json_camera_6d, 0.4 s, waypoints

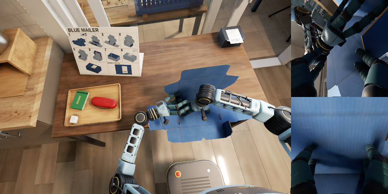R 283 75 862, 10 40 91, -99 12 5, 112, tips 18 -66 131, 19 66 131, -19 67 131, -19 -66 131. L 182 21 768, 91 -41 -1, -18 -41 90, 72, tips 18 44 131, 19 -45 131, -19 -45 131, -19 45 131. Base. Camera 859, -10 -40 -91
{"right": {"position": [0.283, 0.075, 0.862], "rotation": [0.091, 0.909, -0.407, -0.991, 0.123, 0.053], "gripper": 0.112, "thumb": [0.018, -0.066, 0.131], "index": [0.019, 0.066, 0.131], "middle": [-0.019, 0.067, 0.131], "ring": [-0.019, -0.066, 0.131]}, "left": {"position": [0.182, 0.021, 0.768], "rotation": [0.370, 0.816, 0.443, -0.176, -0.407, 0.896], "gripper": 0.072, "thumb": [0.018, 0.044, 0.131], "index": [0.019, -0.045, 0.131], "middle": [-0.019, -0.045, 0.131], "ring": [-0.019, 0.045, 0.131]}, "base": [0.000, 0.000, 0.000]}

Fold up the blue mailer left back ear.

{"right": {"position": [0.284, 0.077, 0.868], "rotation": [0.086, 0.911, -0.403, -0.991, 0.118, 0.057], "gripper": 0.102, "thumb": [0.018, -0.061, 0.132], "index": [0.019, 0.063, 0.132], "middle": [-0.019, 0.061, 0.134], "ring": [-0.019, -0.061, 0.132]}, "left": {"position": [0.181, -0.020, 0.775], "rotation": [0.380, 0.885, 0.268, -0.147, -0.228, 0.962], "gripper": 0.077, "thumb": [0.020, 0.047, 0.130], "index": [0.019, -0.045, 0.131], "middle": [-0.019, -0.045, 0.131], "ring": [-0.019, 0.045, 0.131]}, "base": [0.000, 0.000, 0.000]}
